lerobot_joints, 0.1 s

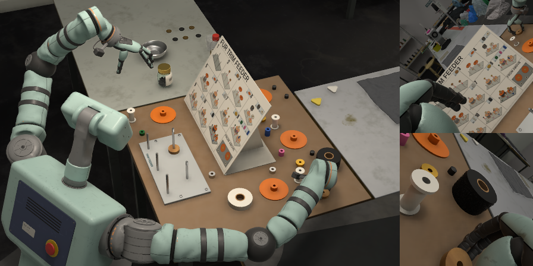R joints 82 73 -36 60 102 -76 16, 741 -456 14, 0 1 -100, 99 13 0, 31, tips 12 16 104, 18 60 105, 3 60 105. L joints 130 69 -41 97 140 -120 70, 540 134 327, 5 -4 -100, -80 59 -6, 81, tips 13 10 103, 18 -89 104, 3 -89 105. Torso joints 42. Base. Camera -470 -957 1428, 56 47 -68, 64 -77 0
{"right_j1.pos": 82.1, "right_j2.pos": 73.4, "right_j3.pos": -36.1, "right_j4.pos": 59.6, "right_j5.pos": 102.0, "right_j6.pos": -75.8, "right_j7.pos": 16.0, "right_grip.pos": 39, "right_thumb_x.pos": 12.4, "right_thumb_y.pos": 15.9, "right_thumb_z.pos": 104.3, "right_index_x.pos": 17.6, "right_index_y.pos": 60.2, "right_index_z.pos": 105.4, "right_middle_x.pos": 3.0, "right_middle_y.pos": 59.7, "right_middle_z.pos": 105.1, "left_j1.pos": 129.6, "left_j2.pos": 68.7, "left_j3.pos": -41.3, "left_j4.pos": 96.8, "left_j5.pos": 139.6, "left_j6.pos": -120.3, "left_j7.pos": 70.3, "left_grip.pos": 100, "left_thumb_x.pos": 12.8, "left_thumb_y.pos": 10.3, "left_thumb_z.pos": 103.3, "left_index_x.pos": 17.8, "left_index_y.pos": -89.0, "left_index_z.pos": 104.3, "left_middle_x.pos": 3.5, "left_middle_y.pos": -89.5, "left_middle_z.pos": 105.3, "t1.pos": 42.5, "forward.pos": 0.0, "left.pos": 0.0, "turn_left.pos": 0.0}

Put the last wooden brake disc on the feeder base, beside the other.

{"right_j1.pos": 82.1, "right_j2.pos": 73.4, "right_j3.pos": -36.1, "right_j4.pos": 59.6, "right_j5.pos": 102.0, "right_j6.pos": -75.8, "right_j7.pos": 16.0, "right_grip.pos": 21, "right_thumb_x.pos": 13.5, "right_thumb_y.pos": 29.3, "right_thumb_z.pos": 101.8, "right_index_x.pos": 17.0, "right_index_y.pos": 50.4, "right_index_z.pos": 103.4, "right_middle_x.pos": 3.2, "right_middle_y.pos": 55.5, "right_middle_z.pos": 104.1, "left_j1.pos": 129.6, "left_j2.pos": 68.7, "left_j3.pos": -41.3, "left_j4.pos": 96.7, "left_j5.pos": 139.6, "left_j6.pos": -120.3, "left_j7.pos": 70.3, "left_grip.pos": 100, "left_thumb_x.pos": 12.7, "left_thumb_y.pos": 10.3, "left_thumb_z.pos": 103.3, "left_index_x.pos": 17.8, "left_index_y.pos": -89.0, "left_index_z.pos": 104.3, "left_middle_x.pos": 3.5, "left_middle_y.pos": -89.5, "left_middle_z.pos": 105.3, "t1.pos": 42.5, "forward.pos": -0.1, "left.pos": 0.0, "turn_left.pos": 0.0}
